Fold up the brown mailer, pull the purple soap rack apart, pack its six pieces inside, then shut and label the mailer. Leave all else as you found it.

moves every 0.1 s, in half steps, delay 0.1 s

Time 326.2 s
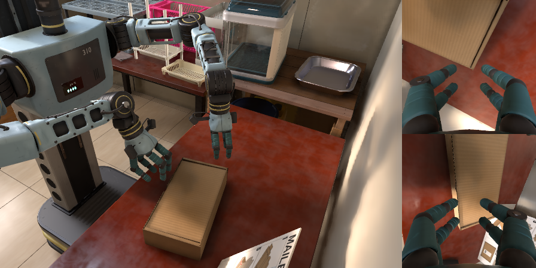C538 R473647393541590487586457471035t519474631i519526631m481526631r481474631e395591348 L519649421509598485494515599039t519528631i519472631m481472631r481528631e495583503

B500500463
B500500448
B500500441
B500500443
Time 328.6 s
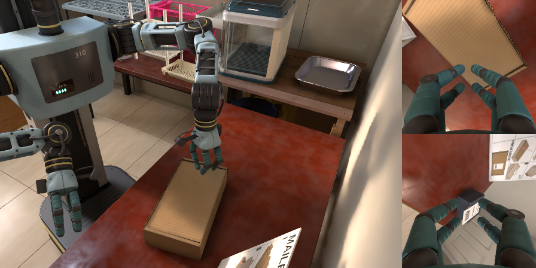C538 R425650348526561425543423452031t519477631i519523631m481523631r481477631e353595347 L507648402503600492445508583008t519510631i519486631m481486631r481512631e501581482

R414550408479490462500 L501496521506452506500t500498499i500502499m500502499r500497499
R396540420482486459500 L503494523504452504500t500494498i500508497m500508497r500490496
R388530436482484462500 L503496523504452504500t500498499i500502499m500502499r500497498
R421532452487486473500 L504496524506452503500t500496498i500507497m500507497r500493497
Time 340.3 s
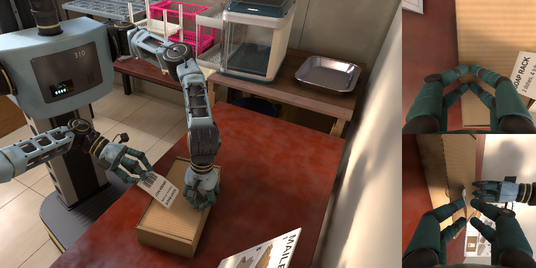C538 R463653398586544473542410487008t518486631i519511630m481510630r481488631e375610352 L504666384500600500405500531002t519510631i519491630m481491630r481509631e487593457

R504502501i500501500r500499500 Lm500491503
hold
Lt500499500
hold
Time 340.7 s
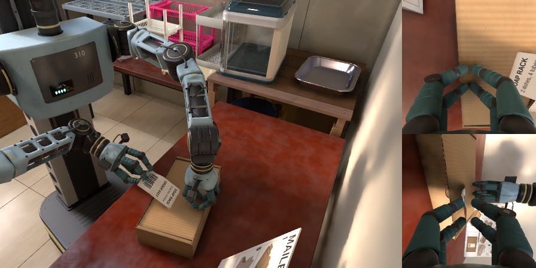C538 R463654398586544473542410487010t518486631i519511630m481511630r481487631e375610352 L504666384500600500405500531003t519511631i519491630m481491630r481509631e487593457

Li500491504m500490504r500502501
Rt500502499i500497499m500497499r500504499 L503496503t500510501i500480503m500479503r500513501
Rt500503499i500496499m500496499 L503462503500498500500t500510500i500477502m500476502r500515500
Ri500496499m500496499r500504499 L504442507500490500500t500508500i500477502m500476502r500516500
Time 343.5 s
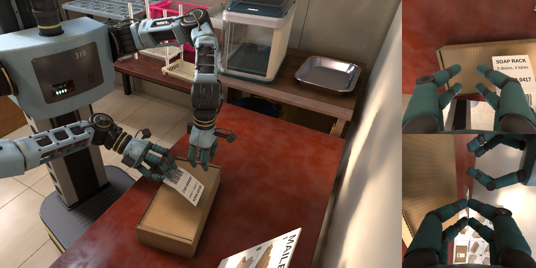C538 R482644392586544474542410487000t518491630i519505629m481505629r481492630e382603353 L505648407500600500465500406024t519520631i519480631m481480631r481520631e499575482

hold
hold
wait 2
R496498501
L499500501
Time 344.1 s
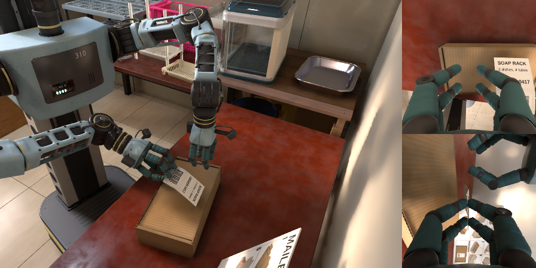C538 R482644392586544474542410487000t518491630i519505629m481505629r481492630e382603353 L505647408500600500470500405024t519520631i519480631m481480631r481520631e499574482

hold
hold
R496514501500496500500t500504498i500493496m500491496r500507497
R493530499500494500500t500510495i500483490m500482489r500518491 L497500497
R492544497500494500500t500518490i500473481m500472480r500528482 L492508480
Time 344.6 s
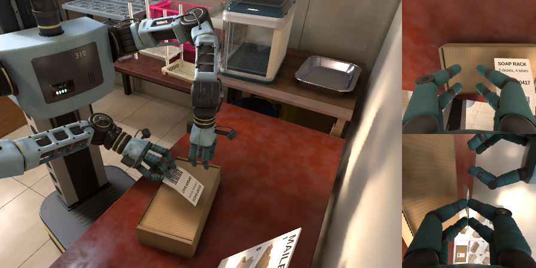C538 R481645392586544475542410487000t518492630i519504629m481504629r481492630e382603353 L505647408500600500470500405024t519520631i519480631m481480631r481520631e499574482

R492548497500494500500r500528482 L486516458
R490546499501496504500t500517490m500473480e494512500 L480522441
R487544501503496511500 L479524433
R486540503504498518500 L479526433
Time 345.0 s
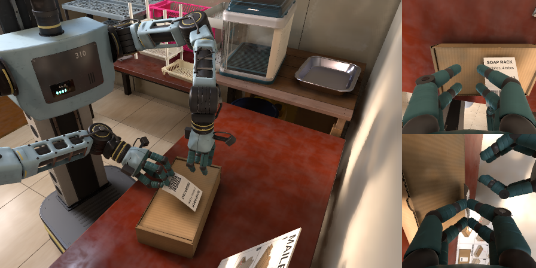C538 R480652392587545478543410489000t518493629i519503628m481503628r481493630e380607353 L503650402499600500470500405024t519520631i519480631m481480631r481520631e497576477

R487536504506500525500 L480524438499498499500
R487536504507500527500 L485516456
R489532506507500527500t500518490i500473480m500472478r500530480 L490510476
R491522506506500520500t500520488i500470476m500469474r500533476 L492520486
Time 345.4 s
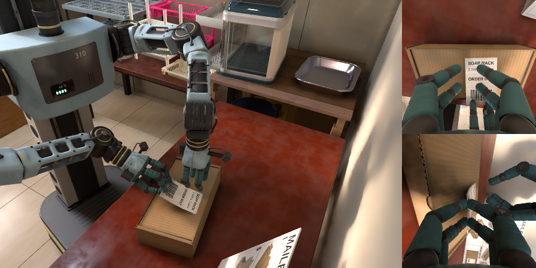C538 R478660392580557480555418486000t518493629i519503628m481503628r481493630e381606353 L500654391499600500470500404024t519520631i519480631m481480631r481520631e492581465

Rt500518490i500473480m500472478r500529480 L490536482
R499504501t500517490i500474481m500473479r500528481 L487548476
Rt500516491i500475482m500474480r500527482 L487552476
L490546484e483524474
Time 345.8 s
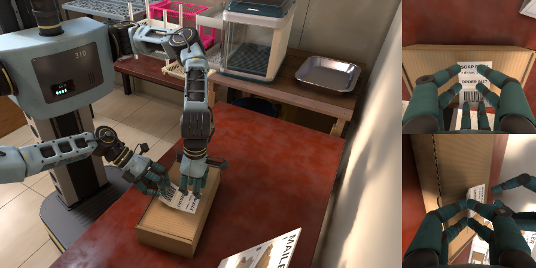C538 R477663393576563481561422485000t518493629i519503628m481503628r481493630e382605353 L499659388500600500470500405024t519520631i519480631m481480631r481520631e491584462

L494538494e489518480
L497532500e493514487
Rt500512494i500480487m500479486r500522488 L499530501e496520490
R501496501500500503500t500504498i500493496m500492496r500508496 L499526501
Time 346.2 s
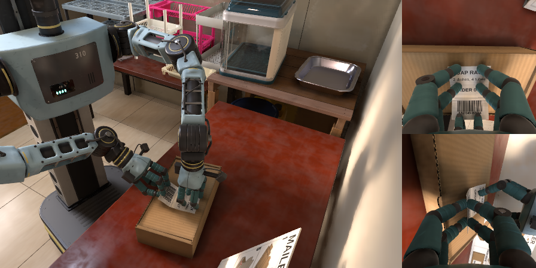C538 R477663393576563481561422484000t518493629i519503628m481503628r481493630e382605353 L497666386500600500470500404024t519520631i519480631m481480631r481520631e489588459

R506496500501500507500t500499500i500501500m500501500r500499500
R507494499503500508500t500497500i500503500m500503500r500497500
R510494499503500511500t500497500i500503500m500504500r500497500
R508496497506500520500
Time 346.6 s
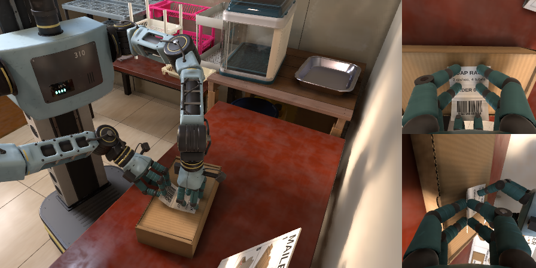C538 R477662392574565481563424484000t518490629i519505628m481505629r481490631e383604353 L497666386500600499470500404024t518520631i519479631m481479631r481520631e488588459

R510500499508500531500e528462509 Li500501501
R508502497510500541500i500501500e535456513 Lt500501501
R510504499510500541500t500499500e540458517 Li500502501r500501501
R507504499507500530500r500499500
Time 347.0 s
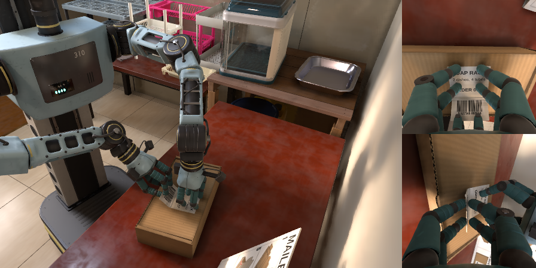C538 R478662392564575484573434481002t518489629i519507628m481507629r481489630e387599355 L497666386501600499470500404024t518520631i519479631m481479631r481520631e488588458

R507504499 Lm500501501
R504504499501500507500r500498500 Li500502501
Lm500502501
hold
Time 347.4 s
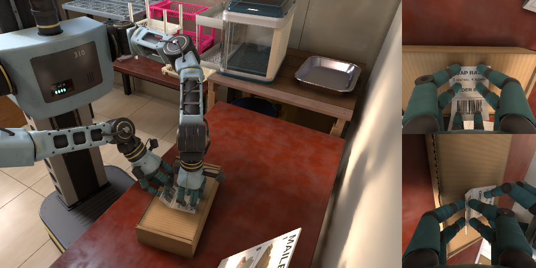C538 R479662392553584486581445479003t518488629i519507628m481508629r481488630e391595356 L497666386501600499470500404024t518520631i519479631m481480631r481520631e488588458

Lt500501501i500502501
hold
Rt500499501 Lt500501501m500501500
R500502500r500501500 Lr500501500
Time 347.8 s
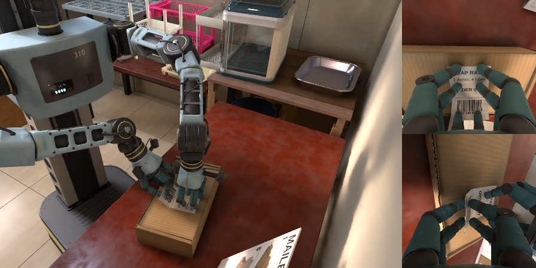C538 R479662392553584486581445480003t518488629i519507628m481508629r481488630e391595356 L497666386501600500470500404024t518520631i519480631m481480631r481520631e488588458

R496502501501500501500 Li500502501
R492502503501500504500t500501500
R489502503503500506500t500502500
R487502504501500507500t500502499r500501500
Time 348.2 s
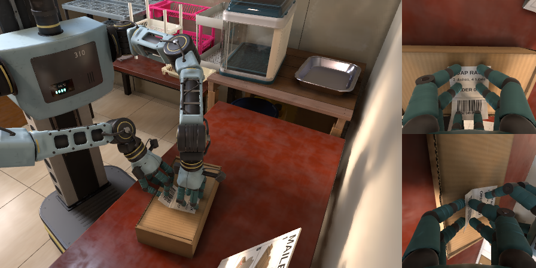C538 R478663392552584487582446479003t518488630i519507628m481508629r481488630e390596356 L497666386501600500471500404024t518520631i519480631m481480631r481520631e488588459

R486500506501500507500
R484500504501500507500
R483498506501502507500 Lt501502501m500502500
R483498506501502507500
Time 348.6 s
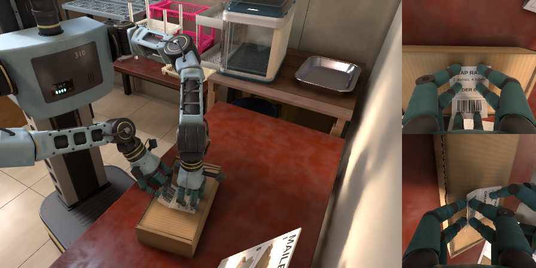C538 R476663393549586488584450479002t518490629i519507628m481508629r481490630e390595356 L497666386501600500471500404024t518520631i519480631m481480631r481520631e488588459

R487502504501502507500t500498501i500504501m500504501r500497500
R492504503t500497502i500506502m500505502r500497501
Rt500496502i500506502m500506502r500497501
R499502499501500501500i500505502
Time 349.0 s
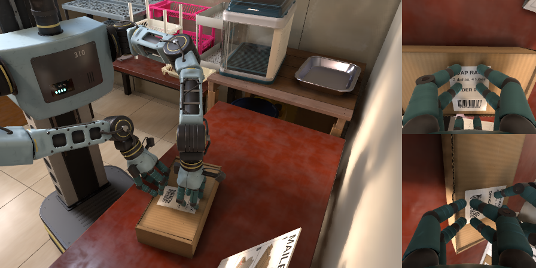C538 R473663394546588488585452478006t518488630i519510629m481510629r481487630e390595356 L497666386501600499470500405024t519520631i519480631m481480631r481520631e488588459

Rm500503501r500498500 Lt500502500
hold
Lm500501499
Li500502501
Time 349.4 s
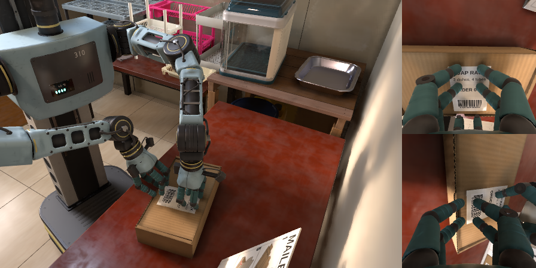C538 R473663394546588488585453478013t518485631i519514631m481514631r481485631e390595356 L497666386501600500470500404024t519521631i519480631m481480631r481521631e488588458

hold
Lm500499500
R503502497
Lt501501501r500500501
hold
R503502500
hold
Lt500501501
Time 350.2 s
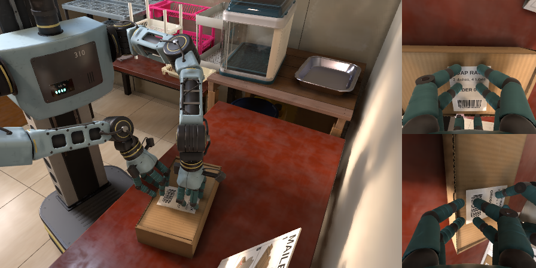C538 R473663394546588488585453478013t518485631i519515631m481514631r481485631e390595356 L497666386501600499470500404024t519520631i519480631m481480631r481520631e488588458

R499498499
R475474494 L499522501
R446446486t500495500i500505500m500505500r500495500 L499520501
R427432457500504503500t500483500i500517500m500517500r500484500 L499516501
R421436426501506504500t500483500i500518500m500518500r500483500e400456464 L497514503501502501500
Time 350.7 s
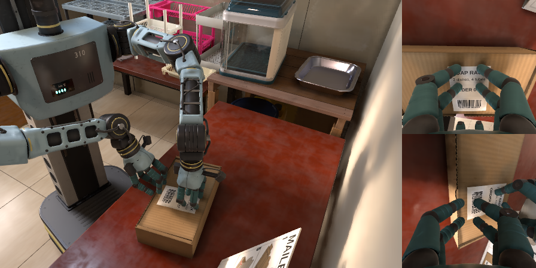C538 R470660393546588488585453478016t518484631i519516631m481515631r481484631e386593354 L497666386501600499471500404024t519520631i519480631m481480631r481520631e488588459

R424444401501508507500i500513500m500513500e386462467 L483514506501508501500
R427448389501510507500 L467514510500512503500
R434450382 L452516514501518504500
R444452375 L443516517501518504500r500501500
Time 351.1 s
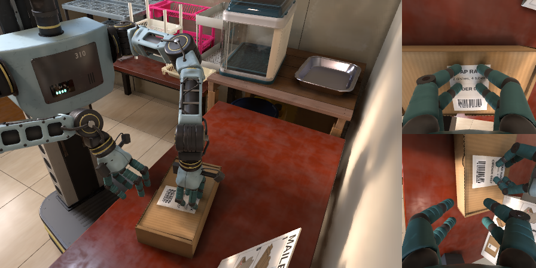C538 R456649377543589487585455474049t518467631i519532631m481532631r481468631e363586347 L495666386501600499467500406022t519520632i519482631m481480631r481519631e489587460

R451454371 L442518518503520503500
R458458373 L445518518501520501500t499502500i500498501r500503501
R469470407 L446518520501522501500m500499501
R483484449 L448518518503522503500i500496501
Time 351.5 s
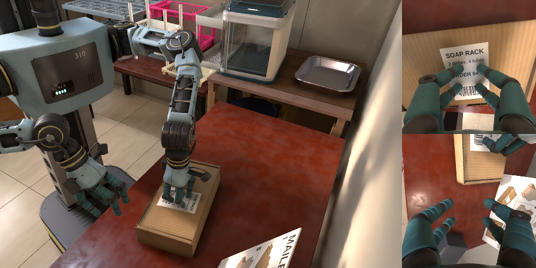C538 R448642358542590487585456473050t518467631i519533631m481533631r481467631e351586347 L488666388501600499458500409020t519519631i519484631m481481630r481519631e490585461

L459516515i500495501
R500498497 L475516511
L489516508501504504500i500495501
Li500495502
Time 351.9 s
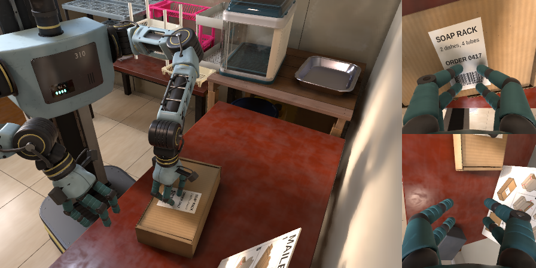C538 R446640351542590487586456473050t518467631i519533631m481533631r481467631e347587348 L481666390502600499450500414021t519520631i519482630m481480631r481520631e490584462

Li500494502
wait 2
Li500493502
Lm500499501
R500498503 Li500492502
Lt500503501
Li500491502
hold
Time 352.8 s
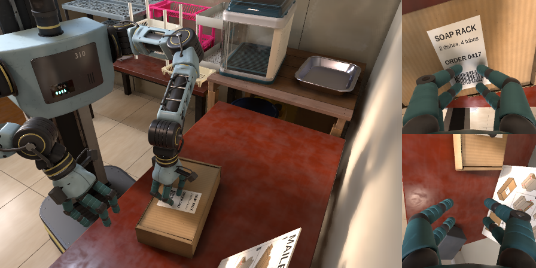C538 R446639352542590486586456473050t518467631i519533631m481533631r481467631e347586348 L481666390501600499449500414022t519520631i519482630m481480631r481520631e490584462

R501500501 Li500491503
hold
Lt499503502i500491503
Rt500490500i500510500m500510500r500490500 L497502506m500498501
L497478506i500490503e500486503
L497452511501502501500t499515500i500479501m500487500r500510499e504470516
Rm500504500 L499434524499506501500t500526498i500471498m500478499r500522499e511458528
R499498504500500500500 L497430548497516500500t501519499i500483498r500520500
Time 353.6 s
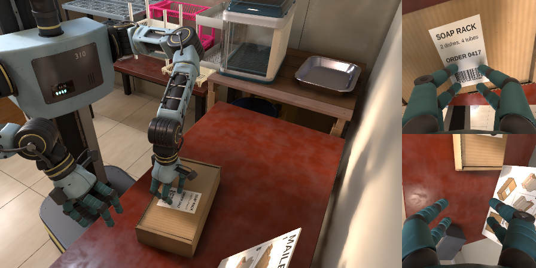C538 R446640351542590487586456473067t518458631i519541631m481541631r481459631e348586348 L481664391501600500449500414038t518525632i519471633m481477632r481523631e491582462

L496442578496528499500t501509499i500494499
L495450600496536496500r500506500
L497456613494542494500i500502500
L497458619496542493500
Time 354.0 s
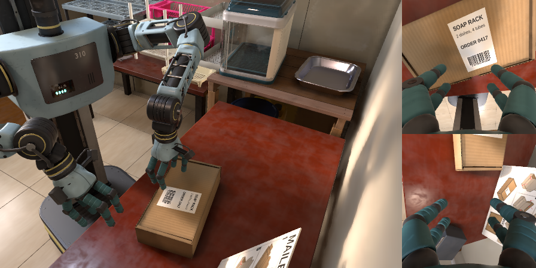C538 R446640352542590487586456473069t518458631i519542631m481542631r481457631e348586348 L480653401502600497438499422072t519543631i519455631m481458631r481542631e495574474

L497458619496544493500e519472616
L494458619497544494500
L495458617497544494500
L494458619499542493500
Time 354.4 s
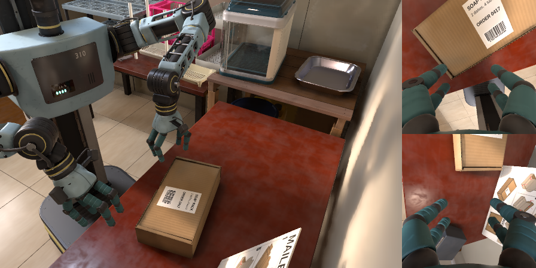C538 R446640352542590487586456473069t518458631i519542631m481543631r481457631e348586348 L480646420505600492420499439071t519543631i519456631m481457631r481543631e500569495

L495460617497542492500
L495466600499536493500
L497478565500524494500
hold
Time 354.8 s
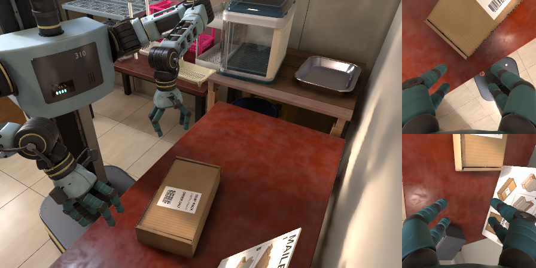C538 R446640352542590487586456473069t518458631i519542631m481543631r481457631e348586348 L479639439507599488408502460071t519543631i519457631m481457631r481543631e499571518

hold
L499500501
hold
hold
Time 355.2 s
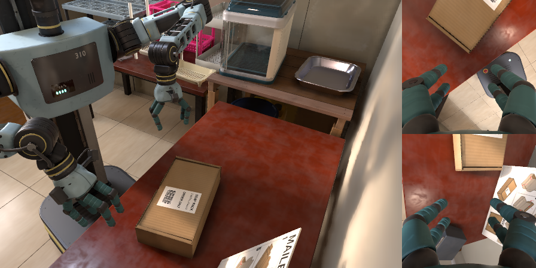C538 R446640352542590487586456473069t518458631i519542631m481543631r481457631e348586348 L479638443508599488407503465071t519543631i519457631m481457631r481543631e498572521

hold
R497498500
R496498501
hold
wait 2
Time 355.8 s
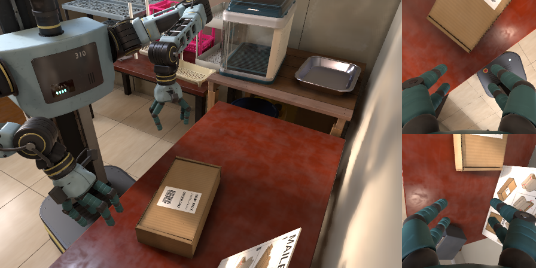C538 R446639352542590487586456473069t518458631i519542631m481543631r481457631e347586348 L479638443508599488407503465071t519543631i519457631m481457631r481543631e498572521

hold
hold
hold
hold
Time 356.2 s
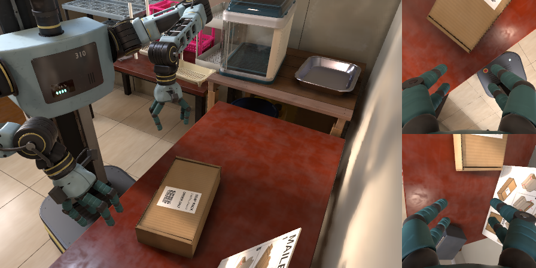C538 R446639352542590487586456473069t518458631i519542631m481543631r481457631e347586348 L479638443508599488407503465071t519543631i519457631m481457631r481543631e498572521

hold
hold
hold
hold
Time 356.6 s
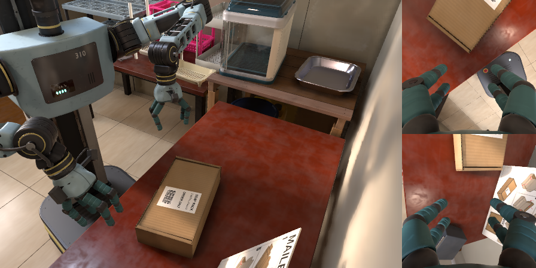C538 R446639352542590487586456473069t518458631i519542631m481543631r481457631e347586348 L479638443508599488407503465071t519543631i519457631m481457631r481543631e498572521

done
